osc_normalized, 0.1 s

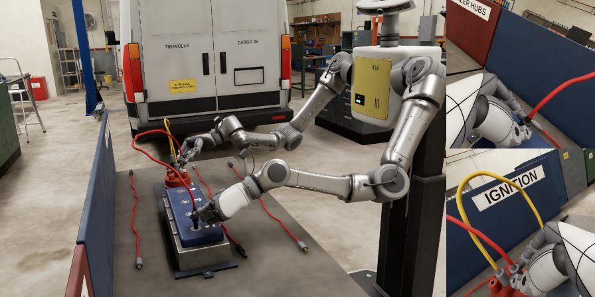R 828 -137 150, 64 54 -54, 64 -76 -1, 3, tips 16 37 134, 17 65 136, 7 49 67, -11 46 60. L 863 316 147, 64 -56 -53, -64 -76 3, 4, tips 16 -37 135, 18 -65 136, 7 -49 67, -11 -47 60. Base. Camera 1011 1219 604, -23 -93 -29, -96 26 -5

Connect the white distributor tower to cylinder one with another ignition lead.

[0.000, 0.000, 0.000, 0.000, 0.000, 0.000, 1.00, 0.000, 0.000, 0.000, 0.000, 0.000, 0.000, 0.000, 0.000, 0.000, 0.000, 0.000, 0.000, 0.000, 0.000, 0.000, 0.000, 0.000, 0.000, 1.00, 0.000, 0.000, 0.000, 0.000, 0.000, 0.000, 0.000, 0.000, 0.000, 0.000, 0.000, 0.000, 0.000, 0.000, 0.000]
